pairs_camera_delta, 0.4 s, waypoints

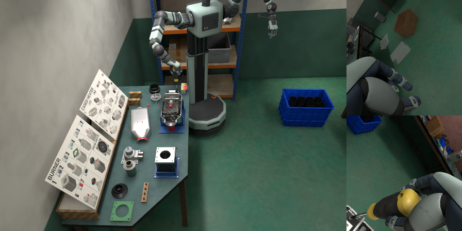R 18 -279 1694, 7 77 63, 100 -2 -8, 23, tips 12 20 105, 20 58 106, 5 52 104, -8 36 47. L 721 -586 1887, 8 72 69, -8 -68 72, 5, tips 13 -26 104, 13 -52 106, 5 -36 63, -9 -34 56. Base. Camera 2060, -7 -73 -68

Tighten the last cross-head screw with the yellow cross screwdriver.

R: position x=+2 y=+5 z=+5 rotation rx=+1.3 ry=+13.3 rz=+12.1 grip=-15 thumb thumb_x=+2 thumb_y=+21 thumb_z=-6 index index_x=-2 index_y=-17 index_z=-6 middle middle_x=+1 middle_y=-3 middle_z=-1 ring ring_x=+0 ring_y=+0 ring_z=+0 | L: position x=+0 y=+0 z=+0 grip=+1 thumb thumb_x=+0 thumb_y=+1 thumb_z=+1 index index_x=+0 index_y=+0 index_z=+0 middle middle_x=+0 middle_y=+0 middle_z=+0 ring ring_x=+0 ring_y=+0 ring_z=+0 | base forward=+0 left=+0 turn_left=+0.0
